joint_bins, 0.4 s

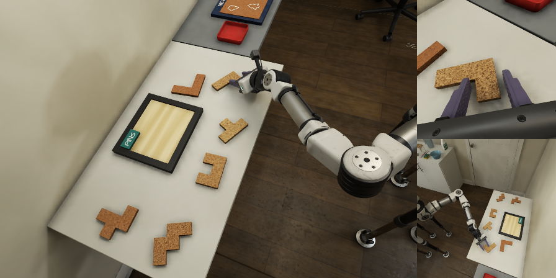R joints -40 89 102 113 -53 -31 140, 776 -272 822, 47 -65 -59, -81 -59 0, 50. Torso joints 559. Base. Camera 820 435 1589, 8 -50 -86, -100 0 -9

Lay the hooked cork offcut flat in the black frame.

128 128 128 128 128 128 128 68 128 128 128 128
